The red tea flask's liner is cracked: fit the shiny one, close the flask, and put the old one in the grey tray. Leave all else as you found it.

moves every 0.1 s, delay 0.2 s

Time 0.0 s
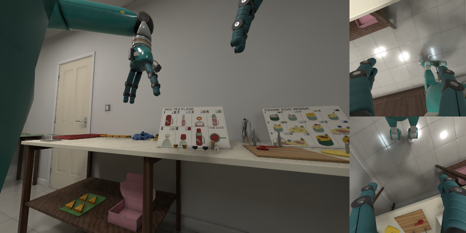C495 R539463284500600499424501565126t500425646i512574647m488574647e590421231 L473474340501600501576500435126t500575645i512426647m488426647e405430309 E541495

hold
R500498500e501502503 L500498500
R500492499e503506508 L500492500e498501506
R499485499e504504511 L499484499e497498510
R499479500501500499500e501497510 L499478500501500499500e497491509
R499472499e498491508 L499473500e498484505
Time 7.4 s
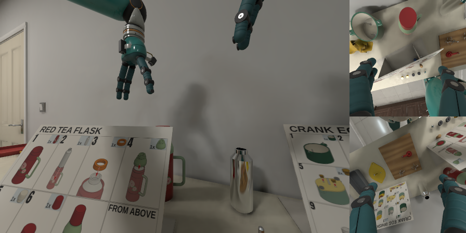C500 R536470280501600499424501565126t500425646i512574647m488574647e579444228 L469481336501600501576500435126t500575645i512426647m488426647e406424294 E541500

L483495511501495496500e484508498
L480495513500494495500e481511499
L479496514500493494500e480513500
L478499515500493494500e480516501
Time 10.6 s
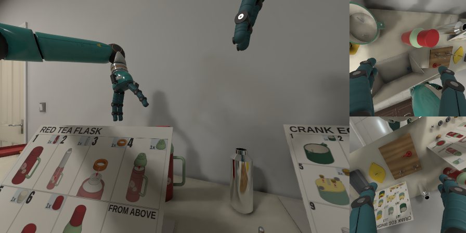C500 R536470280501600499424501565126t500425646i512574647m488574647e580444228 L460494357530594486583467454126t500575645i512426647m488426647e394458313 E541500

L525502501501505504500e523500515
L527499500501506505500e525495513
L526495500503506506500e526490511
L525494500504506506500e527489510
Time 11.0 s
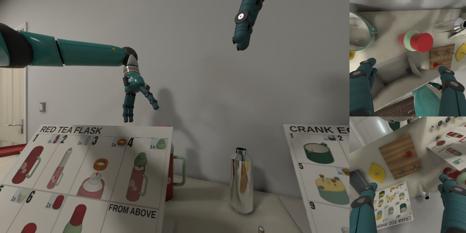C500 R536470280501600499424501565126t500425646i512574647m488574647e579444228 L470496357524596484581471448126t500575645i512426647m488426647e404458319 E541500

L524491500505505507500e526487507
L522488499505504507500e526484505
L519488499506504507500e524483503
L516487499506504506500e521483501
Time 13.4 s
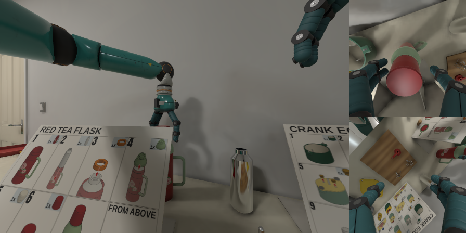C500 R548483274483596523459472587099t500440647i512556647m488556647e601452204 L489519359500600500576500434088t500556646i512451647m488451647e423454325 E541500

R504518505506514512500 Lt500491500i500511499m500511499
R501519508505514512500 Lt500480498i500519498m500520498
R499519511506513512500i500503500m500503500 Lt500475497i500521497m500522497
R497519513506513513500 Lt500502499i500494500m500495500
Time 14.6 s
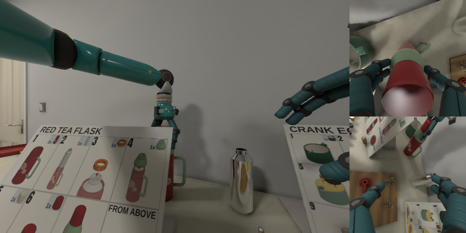C500 R543507291460568561537452579098t500442645i512557647m488557647e609481194 L489523359500600500575500434066t500541645i512458647m488457647e423456325 E541500

R471520540503509517500e482533531 Lt500473494i500523496m500524496
R470519541503509517500 Lt500474494i500522496m500523496
R470519541503508517500 L500501499500498500500t500475495m500522497
R469520541503508517500 L500501499500492500500i500521497
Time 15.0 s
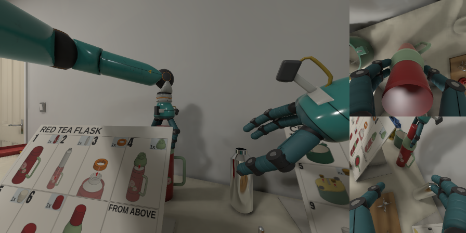C500 R532514307454555570559461570098t500442645i512557647m488557647e603494206 L489523359500600500575500434065t500541645i512459647m488458646e423456325 E541500

R469521541503509517500 L500501500499484500500t500476495
R468523539503508517500 L501501500499474500500e501496499
R467526536503507517500 L501501500500466500500
R467530533503506517500 L500500501500460500500
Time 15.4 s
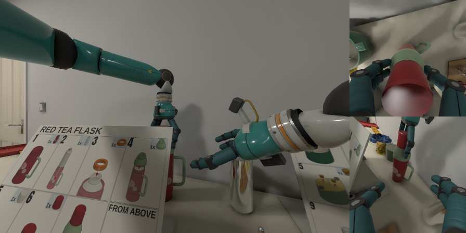C500 R517523326450538578577478560098t500442645i512557647m488557647e585516220 L489523359500600500585500448065t500541645i512459647m488458646e423455325 E541500

R469530528502505516500 L498500501500458500500
R475525521502504512500 L498500501500456501500i500519497m500520497
R484517513501503508500 L499500500500456501500
R494508506 L501500500500457501500t500476495e503495499
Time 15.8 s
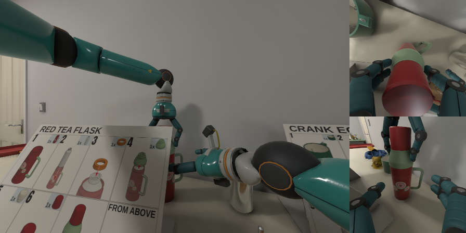C500 R502535340449523583584497554098t500442645i512557647m488557647e566529225 L489523359501600500600499505065t500541645i512460647m488458647e423454325 E541500

L501500500500457501500
L500500500500465501500
R500501500 L499500499499474501500
L499500499499485501500
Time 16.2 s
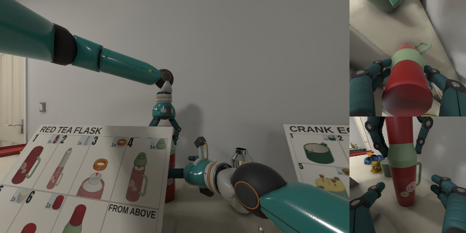C500 R500537342449520584585500552098t500442645i512557647m488557647e563530226 L489523359501600500582499557065t500541645i512460647m488458647e423453325 E541500

hold
R500500500
hold
hold
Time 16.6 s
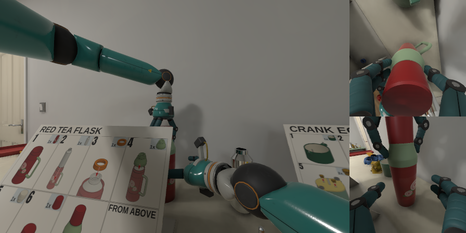C500 R500538342449520584586500552098t500442645i512557647m488557647e563530226 L489523359500600500565500576065t500541645i512460647m488458647e423453325 E541500

R496502504 Lt500488499i500510499m500510499
R491504508501500500500t500502500 Lt500499500i500500501m500500501
R485506515i500498500m500498500 Lt500501500i500498500m500498500
R482507520t500501500 Lt500502500i500497500m500497500
R483506522500499500500 L500500500500500500500t500503500i500496500m500496500
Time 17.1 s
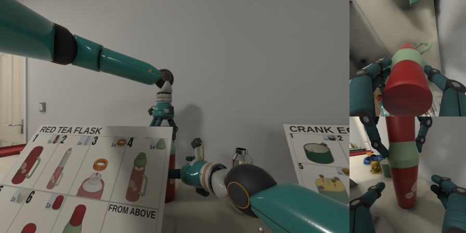C500 R496539346449520584586500552096t500444645i512557647m488557647e559529229 L489523359500600500565500576068t500543645i512458647m488457647e423453325 E541500

R486505522 Lt500508500i500493500m500493500
R491504517 Lt500510500i500492500
R494502511t500503500i500496500m500496500 L500500500500502500500t500507500
R498501506t500511500i500488500m500488500 L500500500500512500500t500502500
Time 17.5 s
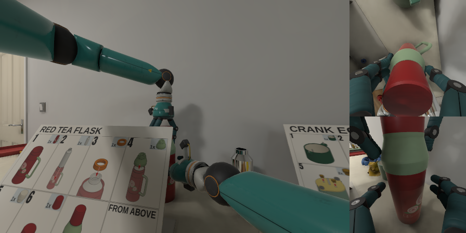C500 R490541354448519583585500553095t500444645i512556646m488556646e554521237 L489523359500600500565500576078t500548645i512453647m488452647e423453325 E541500

R499500502i500488500m500488500 L500500500500523500500
Rt500509500i500488500m500488500 L500500500500535500500
Rt500494500 L500500500500545500500e500501500
Rt500502501i500496500m500496500 L500500501500549499500
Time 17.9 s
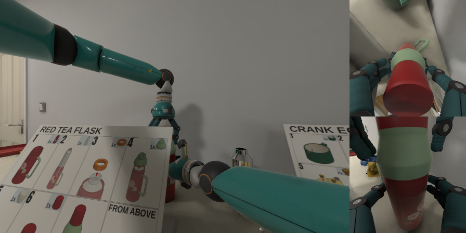C500 R489542356448520583585500553075t500452645i512544646m488544646e552515241 L489523359500600500586500551085t500552645i512449647m488450647e423454325 E541500

Rt500515499i500489499m500489499 L500500501500549499500
Rt500528497i500481498m500481498 L500501500500548500500
Rt500526496i500480497m500480497 L500500500500549500500
Rt500530494i500474495m500473495 L500500500500549500500e500500500
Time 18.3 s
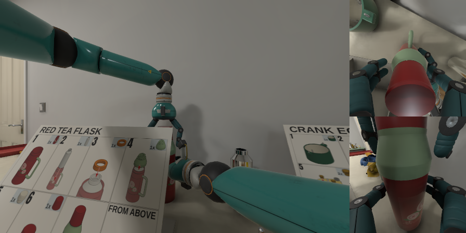C500 R489542356449520583585500553072t500452646i512542646m488542646e552515241 L489524359500600500599500490085t500552645i512449647m488450647e423455325 E541500

L500500500500549499500
L501499500500549499500
L500500500501549500500
L500500500501549500500
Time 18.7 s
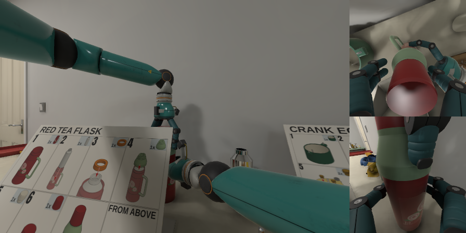C500 R489542356449520583585500552070t500454645i512541646m488541646e552515241 L489523359501600500567499426085t500552645i512449647m488450647e423456325 E541500

L500500500500549500500e500500500
R501501500 L500500500500549500500
R501502500 L501500500500549499500
L500500500500549500500
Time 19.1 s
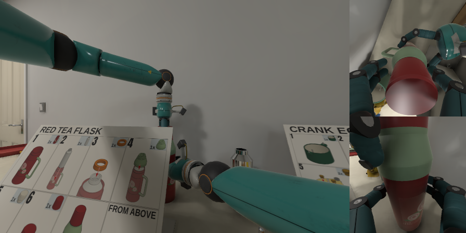C500 R489542356449520583585500553070t500454645i512541646m488541646e552515241 L489523359500600500491500400085t500552645i512449647m488450647e422457326 E541500

L500500501500545500500
L500500500500529500500
L500500500
R500502499
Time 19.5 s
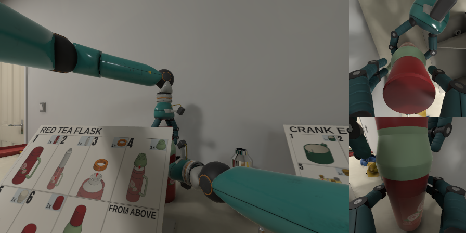C500 R489542356449520584585500552070t500453645i512541646m488541646e552514242 L489523359500600500436500423085t500552645i512449647m488450647e422458326 E541500

L500500501500500500500
hold
hold
hold
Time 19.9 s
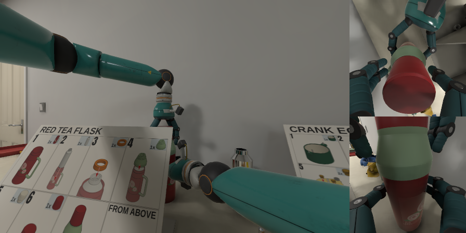C500 R489542356449519584585500552070t500453645i512541646m488541646e552515241 L489523359500600500435500424085t500552645i512449647m488450647e422458326 E541500

L502501498t500495500i500503499m500504499
L503503496t500491500i500508499m500508499
Lt500487501i500511500m500511500
Lt500491500i500511500m500506500
Lt500505500i500505500m500505500
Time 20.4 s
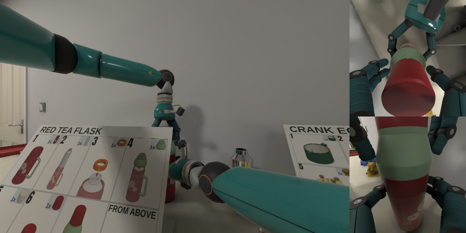C500 R489542356449519584585500552070t500453645i512541646m488541646e552515241 L490524358500600500435500424075t500547645i512453646m488455646e422459326 E541500

Lt500500499
Lt500487499i500512499m500513499
Lt500474496i500520497m500521497
Lt500473495i500522496m500523496
Lt500470494i500526495m500526495
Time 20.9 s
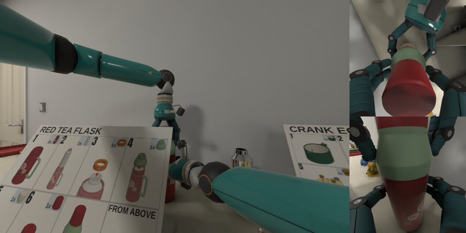C500 R489542356449519583585500553070t500453645i512541646m488541646e552515241 L490524358500600500435500424067t500544645i512459646m488459646e422459326 E541500

Lm500526495
hold
Lt500471494
hold
L500501500500498500500t500472495i500524496m500524496
L500500500500492500500e500496499
L499500500500484500500
L500500500500476500500
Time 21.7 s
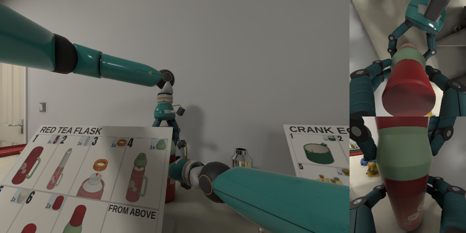C500 R489542356448520583585500553070t500454645i512541646m488541646e552515241 L490524358500600500436500423066t500544645i512460646m488460646e422459326 E541500

L500500501500470500500
L500500501500468500500
L500500501500469500500
L500501501500470500500
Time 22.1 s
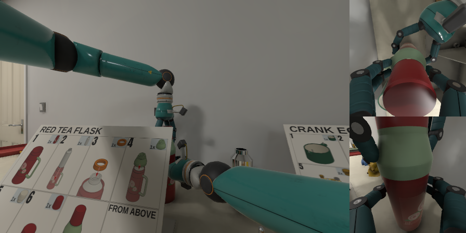C500 R489542355448520583585500553070t500454645i512541646m488541646e553514242 L490524358500600500467500406066t500544645i512460646m488461646e422457326 E541500

L500501500500473500500
L500501500500483500500
hold
hold
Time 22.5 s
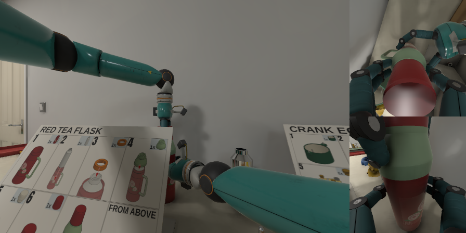C500 R489542356448520583585500553070t500454645i512541646m488541646e553514242 L489524358500600500509500400066t500544645i512460646m488461646e422457326 E541500

L500501500499479501500e502496499
L500501500499458501500
L500501500500449500500
L500501500500448500500
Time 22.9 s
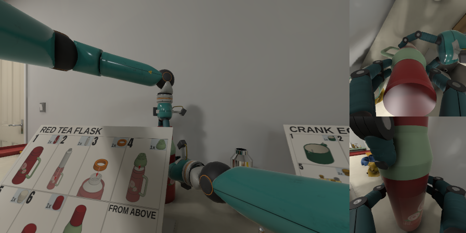C500 R489542356448520583585499553070t500454645i512541646m488541646e552514242 L489524358500600500530500405066t500544645i512460646m488461646e423457326 E541500

L500501500500448500500
L501501500499449500500e501495499
L501501500499449500500
L501501500500448501500
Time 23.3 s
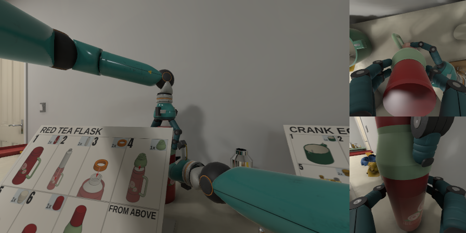C500 R489542356448520583585500553070t500454645i512541646m488541646e552514242 L489524358500600500592500460066t500544645i512460646m488460646e423455325 E541500

L501501500500448501500
L501501501500448500500
L500501501500449500500e501495499
L500501501500448500500
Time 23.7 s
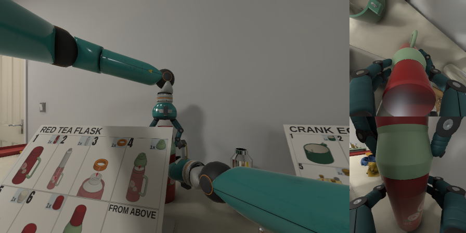C500 R489542356448520583585500553070t500454645i512541646m488541646e552515241 L489523358500600500594500535066t500544645i512460646m488460647e423454325 E541500

L501501501500448500500
L500501501500448500500
L500501501499448501500
L500501501499448501500e503495499
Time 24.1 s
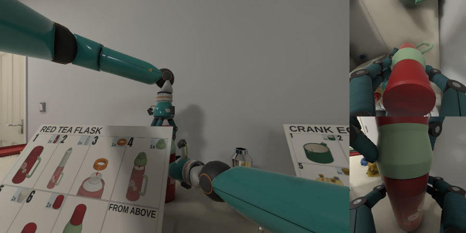C500 R489542356448520583585500553070t500454645i512541646m488541646e552515241 L489523358500600500543500590066t500544645i512460646m488460647e423452325 E541500

Re499500500 L500501501500448501500
L500501501500449500500
L500501501500449500500
L499501501499448500500
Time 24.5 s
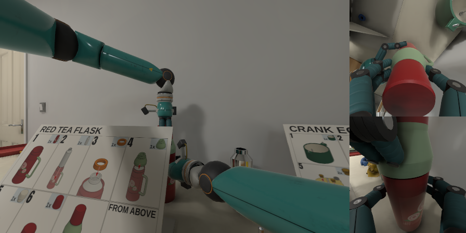C500 R489542356448520583585500553070t500454645i512541646m488541646e552515241 L490523358500600500477500597066t500544645i512460647m488460647e424451324 E541500

L499501501499448501500
L499501502500448501500
L500502501500448500500e502494498
L499502501500453500500t500479497i500518497m500518497
